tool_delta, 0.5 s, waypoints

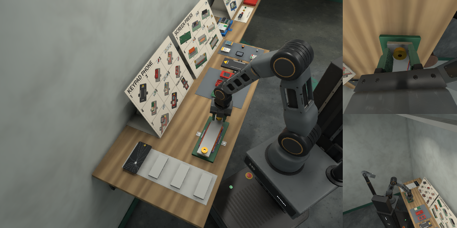R 205 980 733, 0 100 0, 97 0 -22, 38. Base. Camera 1035, -2 79 61, 100 2 0

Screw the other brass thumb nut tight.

R500501500500500452484 B500500500
